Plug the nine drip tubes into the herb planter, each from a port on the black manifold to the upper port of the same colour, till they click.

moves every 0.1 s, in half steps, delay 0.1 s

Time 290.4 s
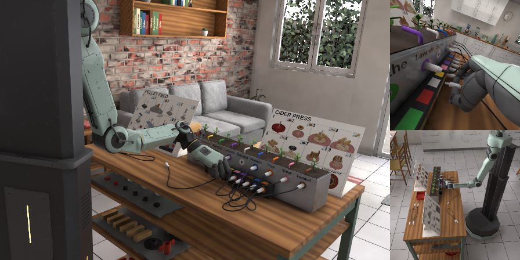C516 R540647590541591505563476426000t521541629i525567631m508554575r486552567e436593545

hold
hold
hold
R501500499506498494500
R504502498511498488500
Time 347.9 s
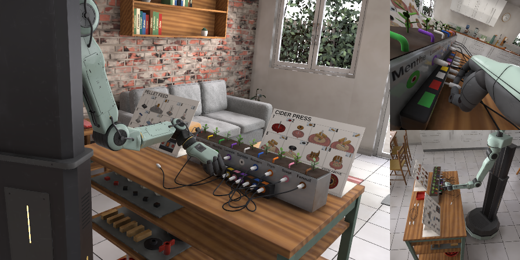C516 R535647597540592502561475425000t522541629i525567631m508554575r486552566e437592550

R504500504t502510495i502490495
Rt502512494i502488493
Rt503514493i503486492
Rt503516492i503485491
Rt503518491i504483490
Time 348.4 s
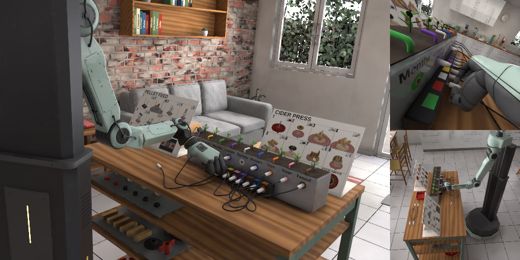C516 R536647598539592502561475425000t521542629i525567631m508554575r487552567e438592551

R503500506500502500500t504521489i504481488
R509500511500510500500
R515498517500516500500
R516498518501516501500
R515498517501510501500
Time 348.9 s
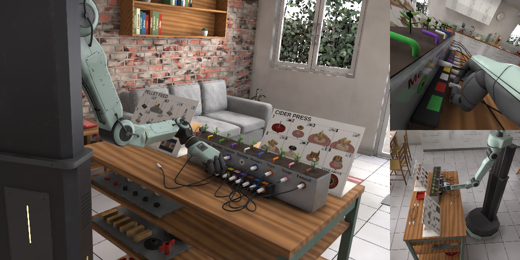C516 R537647599540592498554475420000t520542629i525567631m508554575r487552567e442589557

R514498514500504500500
R512500511
hold
R507500507500498500500
R501500499500490500500
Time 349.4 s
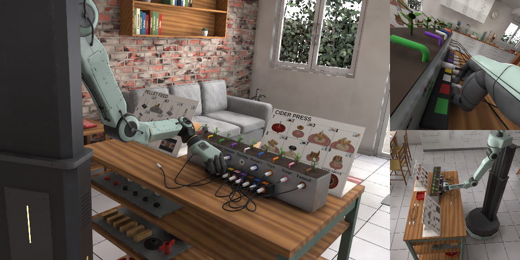C516 R538647600539592497552475418000t519542629i525567631m508554575r487552567e443588558

R497500494500486500500
R497500494500492500500
Rt504518491i504483490
Rt503514493i503487493m500500499r499500499
Rt503515492i503485491
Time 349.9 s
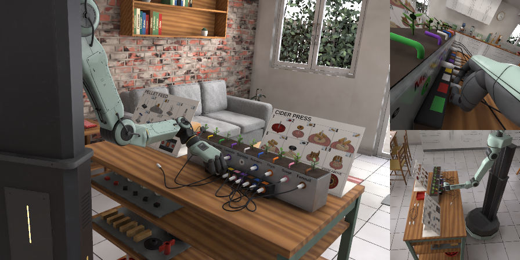C516 R537647600540592500557475422000t521542629i525566631m508554575r487552567e441590555

Rt503514493i501486492m500500501r500499500
Rt501507496i496494495m500499505r501498504
Rt502498499i499505498m500498510r501497509
Rt501493501i498512499m500497509r500499509
Rt501493501i498512500m500500509r500499507
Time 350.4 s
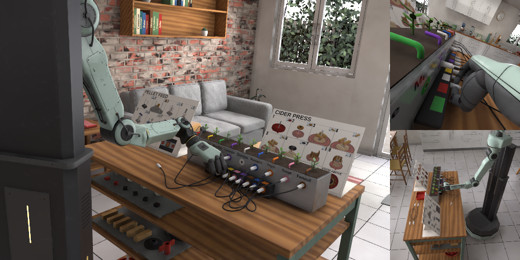C516 R537647599540592500557475422002t522540629i525569630m508552582r487549573e440590554

Rt500494500i498510501r500499505
Rt500498499i499506500m500500503
Rt500500499m500500501
Rt500501500
Ri500501501
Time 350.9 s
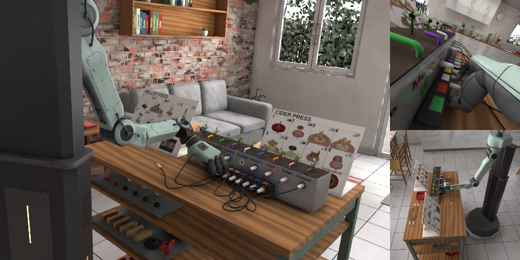C516 R537647599540592500557475422014t522534629i523581630m508552589r487548580e440590554

R497496500i500500501
R487482505i500499501
R473472513
R454472528i500498500
R439468538500498500500i500498500
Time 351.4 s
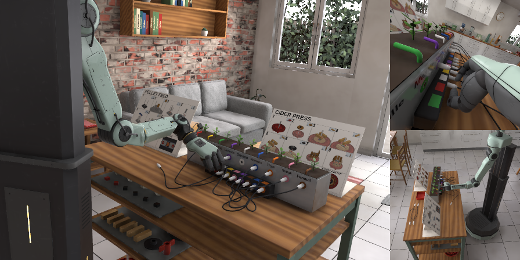C516 R531642602540592500557476422013t522534629i523580631m508552589r487548580e437591554

R436452535499496501500
R441440524500488503500
R454442514503474503500
R459448505504462504500
R449462507506454506500
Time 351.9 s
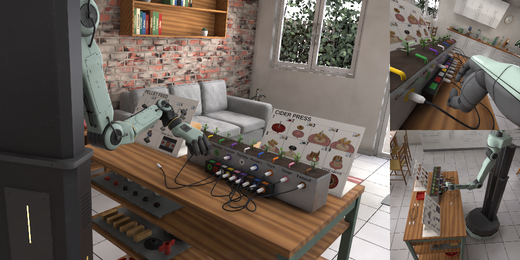C516 R516627609537593509571478433012t522535629i523579631m508552589r487548580e428594546

R437478511507450504500
R428492514509450505500
R424502516507450507500
R424510516506448508500
R425516514504448510500
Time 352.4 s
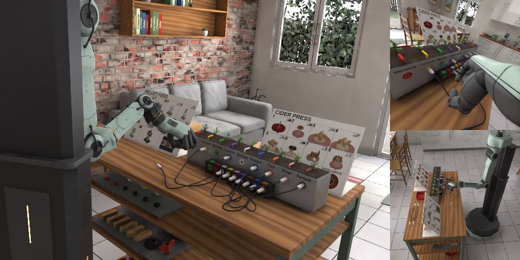C516 R495625613522593529595486473012t522535629i523579631m508552589r487548580e417598526

R431522514504448510500
R437530517502448510500
R444538518500450511500
R452546518499452510500
R466548515499460510500
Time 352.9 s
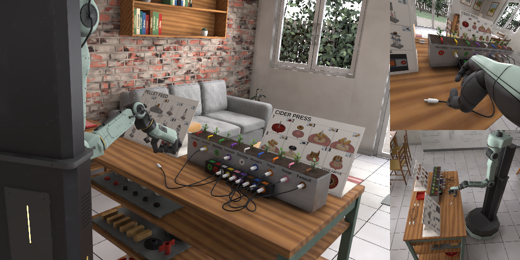C516 R477634618498594533598495521012t522535629i523579631m508552589r487548580e410597514

R478548512499468507500
R487538510499478504500
R494526506499486504500
R497514503
hold
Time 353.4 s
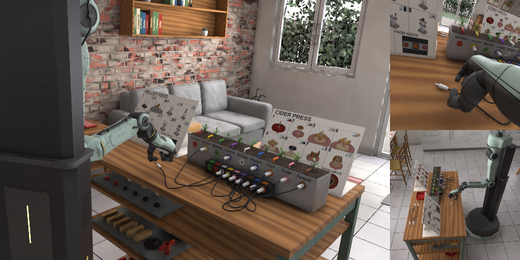C516 R473643620487594530592500539012t522535629i523579631m508552589r487548580e410597514

hold
hold
R499508510499500499500
R496516521494502497500
R492524531491504497500
R491532536490502496500
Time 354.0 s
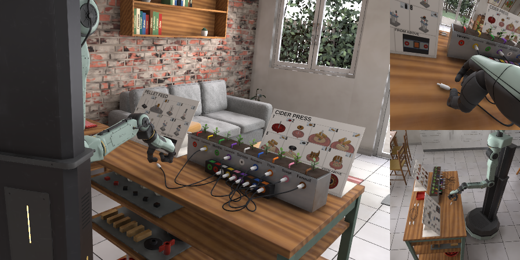C516 R473645623489595528593500538012t522535629i523579631m508552589r487548580e412598517

R495534526493502496500
R497534511
R499528501
R500520500
R500512500
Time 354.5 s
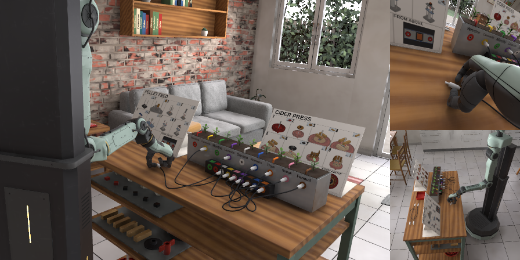C516 R471654628491597524593500537012t522535629i523579631m508552589r487548580e414598521

hold
hold
Rt500502500i501496500
Rt500504500i501495500
Ri501495500
Ri500495500
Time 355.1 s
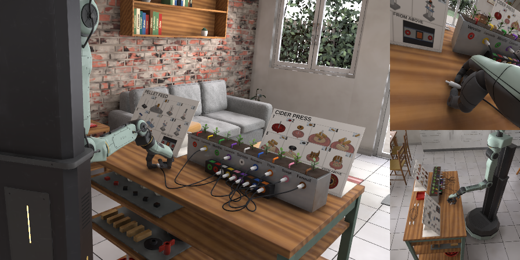C516 R471654628491597524593499537008t522537628i524575631m508552589r487548580e414598521

Ri500495500
Rt499502500i500495500
Rt500502500i501495500
Rt500503501i500498500
Rt500505498i501494497m500500499r500500499
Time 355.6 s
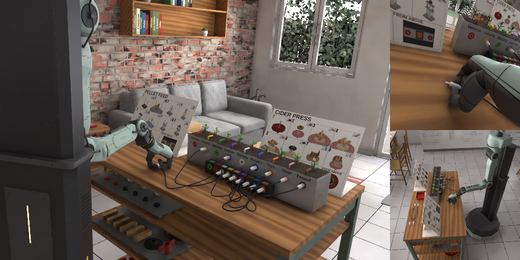C516 R472654628491597524593499537002t522539628i525568631m508552589r487548580e414598521

Rt501512494i502488492m500500496r500500496
Rt502517491i504483489
Rm500500496r500500496
Rt502518492i503483491m500500496r500500497
Rm500500496r500500497
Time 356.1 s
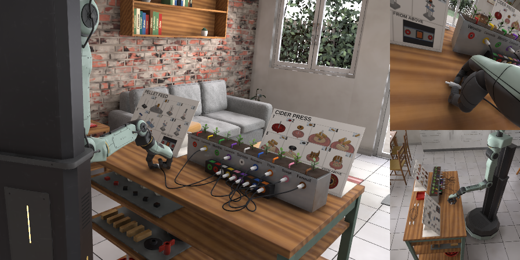C516 R471655628491597524593500537000t523541627i525567629m508552584r487548575e414598521

Rm500500496r500500497
Rt502518491i502483490m500500496r500501497
hold
R500492500m500501497r500501497
R501476499
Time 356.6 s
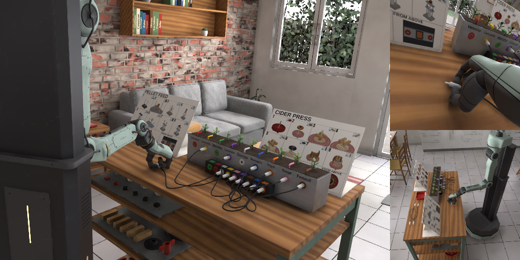C516 R471654628491597524593500537000t522542628i526566630m508552578r487549571e414598521

R508454500500504500500t503514493i502486492m500501498r500501498
R523434497500510503500t502510495i500490495m500501497r500501498
R538422495500518503500t502509496i502492496m500501498r500501498
R549416489500524503500t502511495i502490495r499502499
R556416482499528504500t502513494i502488493m500500501
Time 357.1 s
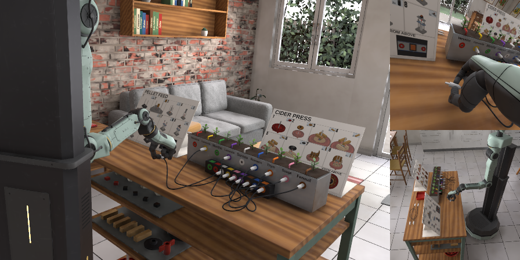C516 R478638627492596525596501527000t522541628i525567631m508554575r487551567e416598525

R563420475497532506500t503515492i503486491
R567426467496534504500t503517491i503485490
R570432462496536504500t503518490i504483489
R575444456496538504500
R582456452497540506500
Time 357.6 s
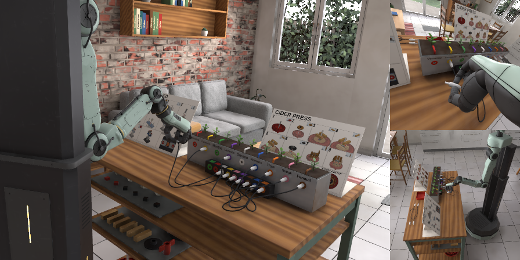C516 R496618618496596526600506495000t522541628i525566630m508554576r486552567e424597536

R585470449497540506500i504484490
R586482444499540504500
R586492442499538504500
R585500437500538506500
R583508436500538506500
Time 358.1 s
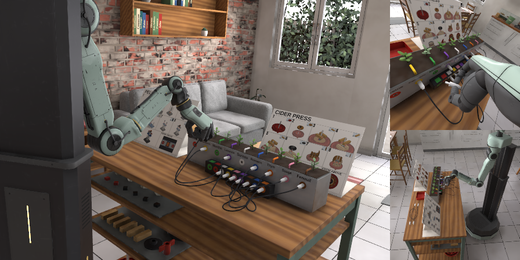C516 R519613603499596527591512460000t522541628i525566630m508554576r486552567e437594543

R584516439500538503500
R585526446500538503500
R587538458502536504500
R579546476501532501500
R566552494501526499500
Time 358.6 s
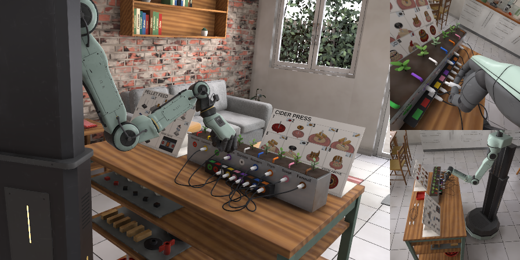C516 R543620590504596528571517432000t522541628i525566630m508554576r486552567e450589547

R545552505501518499500
R523544508
R511530508500502497500
R506518506
R503510503t503517491i503485491
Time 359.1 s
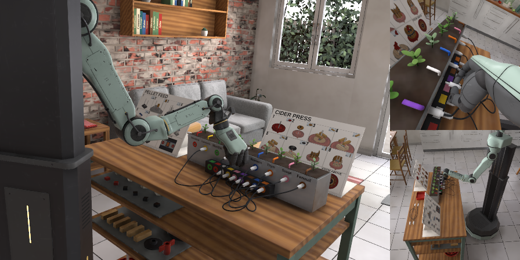C516 R552631591507596528563518424000t522541628i525566630m508554576r486552567e454587549

Rt502513494i502489494m500500499
Rt502508496i501493497r500500499
R499500501
Rr501500500
Rm500500501r500500501
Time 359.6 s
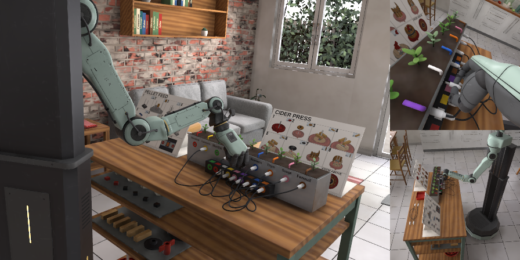C516 R552632591507596528563517424001t523541628i525567631m508554575r486552566e454587549

hold
R503500503499502501500
R507502507497504503500
R510500510497504503500
R510500510
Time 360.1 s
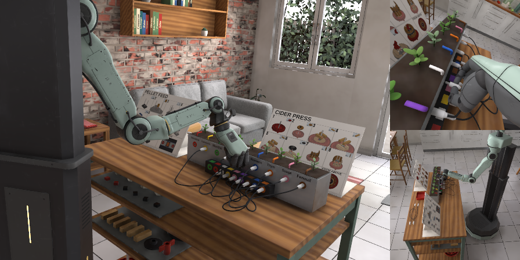C516 R553633592507596527561517423001t523541628i525567631m508554576r486552567e457585551

R506500506
Rt502510496i502491495
R503498503t502512494i502489493
Rt502514493i503487492
Rt502516492i503486491
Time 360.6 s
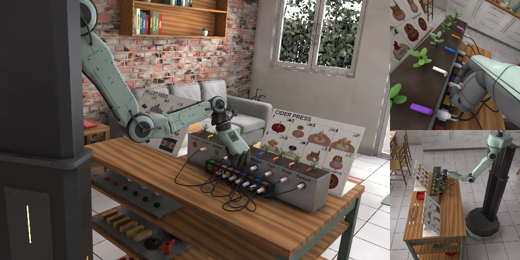C516 R554633593506596526561517423000t523541628i525567630m508554576r486552567e458584552

Rt503517491i503484490
Rt503518490i501483489
Ri503483490
hold
hold
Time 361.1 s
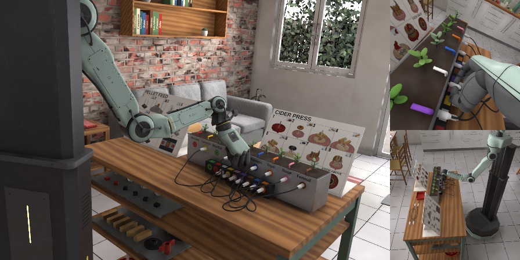C516 R554633593506596526561517423000t522542628i525566630m508554576r486552567e458584552

hold
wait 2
R509498508500508500500
R513496515500516500500
R515496517500516500500
R516496515500512500500
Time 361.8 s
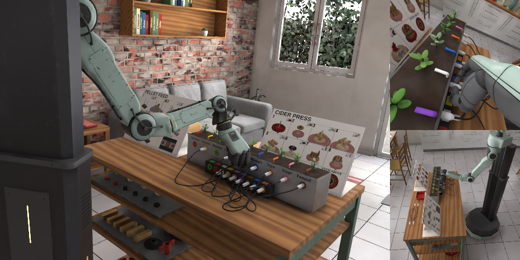C516 R555633594508596526555517418000t521542628i525567630m508554576r486552567e460582554

R516496515500508500500
R513498512
hold
R509498508500498497500
R503498503499490499500
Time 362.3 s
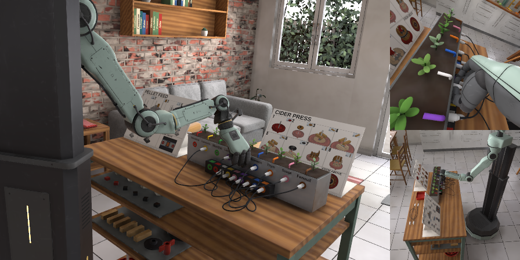C516 R556633595509596525551517416000t520542628i525567630m508554576r486552567e461581556

R497498497500486500500
R497498497500490500500
R497498497500496500500
Rt505517491i503485491
hold
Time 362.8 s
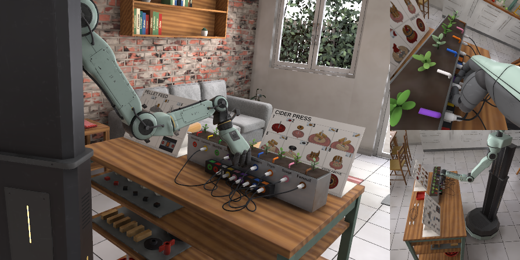C516 R556633595508596526557517420000t522541628i525566630m508554576r486552567e460583554

Rt503514493i502487493
Rt500505498i500495498
Rt499500500i499500500
Rt500499500i500501500
hold
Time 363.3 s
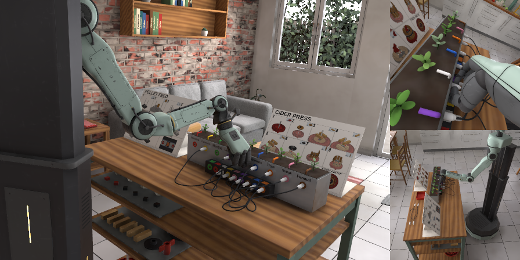C516 R556632594508596526557517420003t522539629i524568631m508554576r486552567e460583554

Rt500499499i500501499
Rt500497499i500502499
R500500500t500493500i499509499m500499504r500498503
Rt500493501i499510500m500498508r500499506
Rt500497500i499507500m500498509r500499506
Rt500501500m500500508r500499507
Rm500500506r501499506
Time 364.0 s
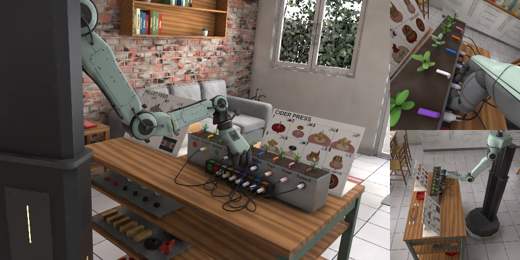C516 R556632594508596526557517420014t522533628i523578630m508552584r486551573e460583554

R499496499r501498505
R497482494
R491466489500498500500
R480450481497492500500
R465442472496484499500
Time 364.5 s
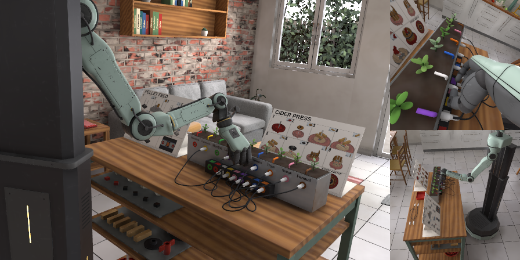C516 R554627593508596526558517420012t522534628i523579630m508552589r487548579e458584552

R451438467491472497500
R443440464489462495500
R437440462487458493500
R435438460487456493500
R437440462489458492500
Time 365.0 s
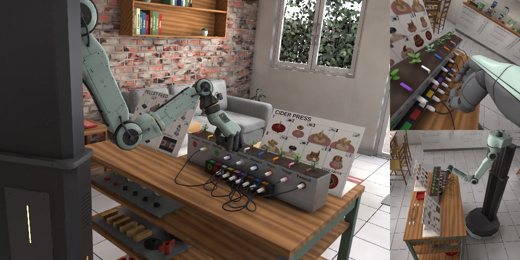C516 R540610583506598519581506442012t522534628i523579630m508552589r487548579e444592542

R441446466490462493500
R454456473491468495500
R468468481496476496500
R481484491497488497500
R494496497
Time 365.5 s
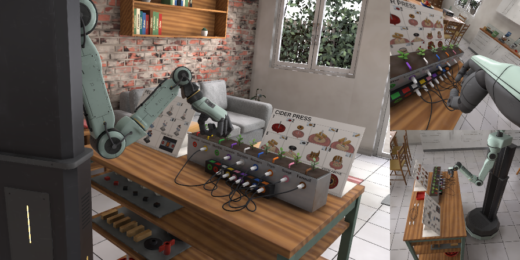C516 R527597575508599514595497468012t522534628i523579630m508552589r487548579e435595536

R500500500
hold
hold
B500500503
B500500510
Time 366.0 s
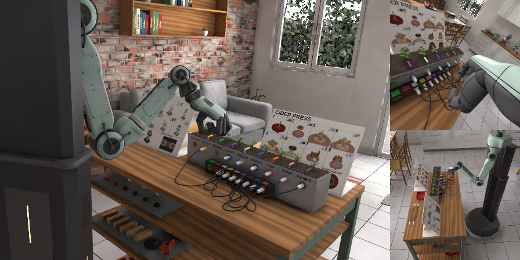C516 R527597574508599513595497468012t522534628i523579630m508552589r487548579e435595536

B500500519
B500500528
R497500503 B500500535
R497500503500498500500 B500500542
B500500548
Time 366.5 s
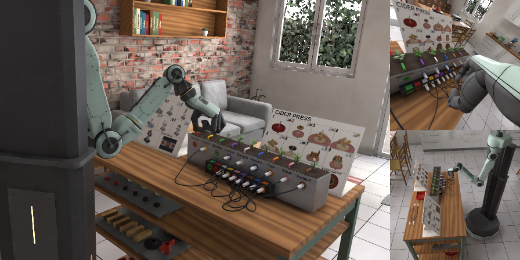C516 R519597586507599514597497478012t522534628i523579630m508552589r487548579e431595538

B500500553
B500500558
B500500561
B500500564
B500500565
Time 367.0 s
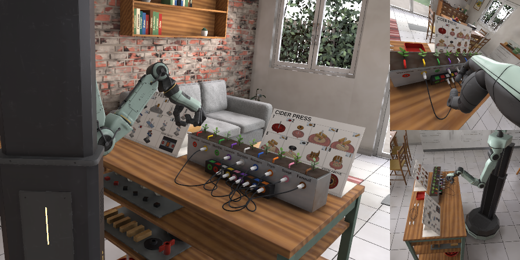C516 R498597607503599515600497500012t522534628i523579630m508552589r487548579e423595542

B500500565
B500500563
B500500561
B500500559
B500500555
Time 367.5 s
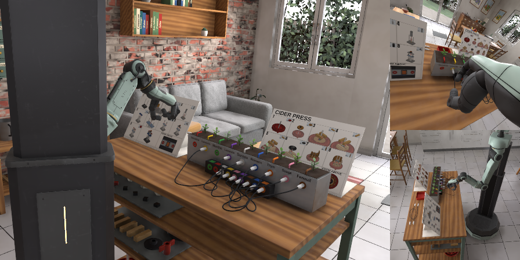C516 R470597625500599515597497525012t522534628i523579630m508552589r487548579e413595543

B500500549
B500500543
B500500536
B500500529
B500500521
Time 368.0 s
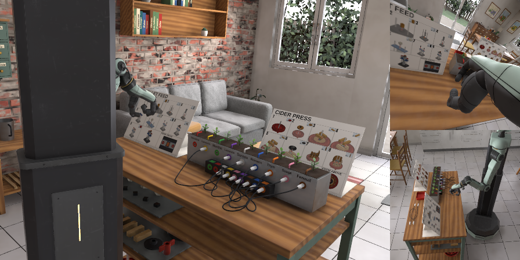C516 R449597634497599515591497541012t522534628i523579630m508552589r487548579e407595543

B500500513
R503500500 B501500504
B508500500
B519500499
B531500500
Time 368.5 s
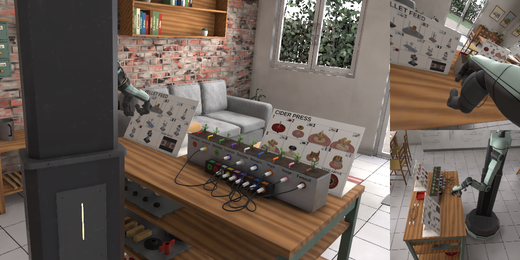C516 R444597636496599515590497544012t522534628i523579630m508552589r487548579e404595546

B542500500
B549500499
B552500499
B552500500
B549500500
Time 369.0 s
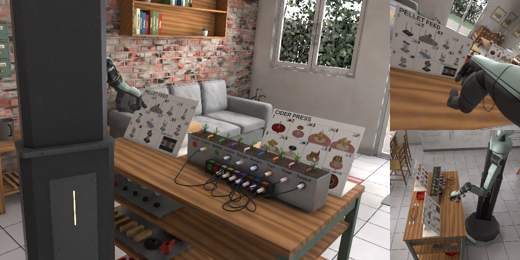C516 R430597658496599515590497544012t522534628i523579630m508552589r487548579e390595569

B542500500
B532500500
B521500500
R504496493 B509500500
B501500497
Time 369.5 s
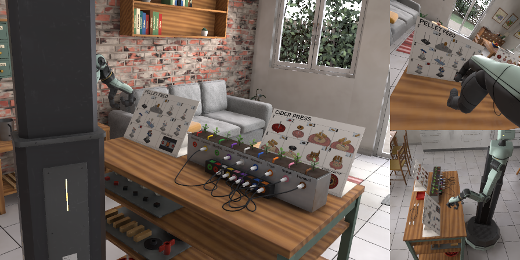C516 R420598674497599515590497544012t522534628i523579630m508552589r487548579e382595582

B499500492
B500500485
B501500478
B501500472
B501500467
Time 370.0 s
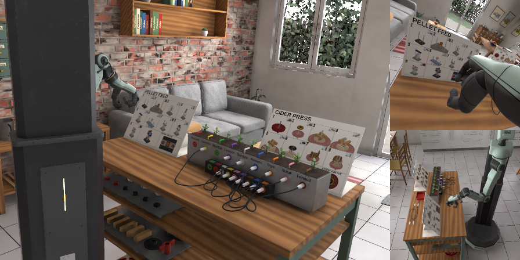C516 R427597672497599515592497539012t522534628i523579630m508552589r487548579e384595582

R503500497500502500500 B500500461
B500500456
B501500452
B501500448
R501500501 B501500444
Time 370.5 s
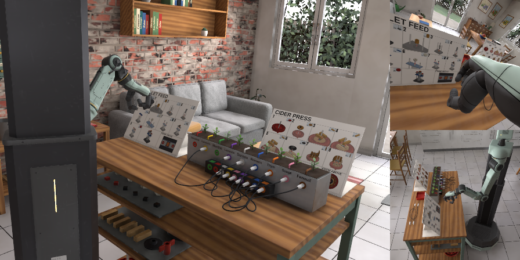C516 R448597663500599515597497522012t522534628i523579630m508552589r487548579e391595582

B501500440
B502500438
B502500436
B501500434
B501500432
